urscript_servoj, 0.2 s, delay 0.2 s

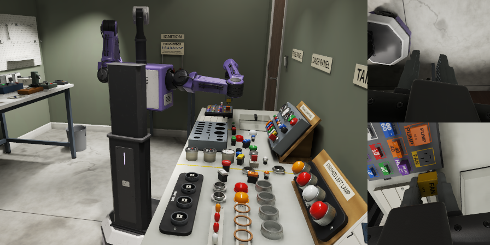R joints 150 97 42 116 -43 -130 58, 394 -441 122, 0 0 -100, 19 -98 0, 27. L joints 168 2 -26 123 18 -53 75, 384 394 131, 0 0 -100, 100 0 0, 28. Torso joints 710. Base. Camera -1445 -836 520, 89 34 -29, 36 -93 1
servoj([2.6171, 1.6868, 0.7378, 2.0256, -0.7448, -2.2723, 1.0161]) # right
rq_move(182) # right
servoj([2.9335, 0.0406, -0.4491, 2.1443, 0.3178, -0.9244, 1.3157]) # left
rq_move(178) # left
set_torso([0.710])
set_base([0.000, 0.000, 0.0000])

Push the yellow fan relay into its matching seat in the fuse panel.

servoj([2.5803, 1.6564, 0.6163, 2.0106, -0.9390, -2.0259, 0.8571]) # right
rq_move(255) # right
servoj([2.9336, 0.0415, -0.4501, 2.1442, 0.3175, -0.9244, 1.3148]) # left
set_base([0.000, 0.000, 0.0002])
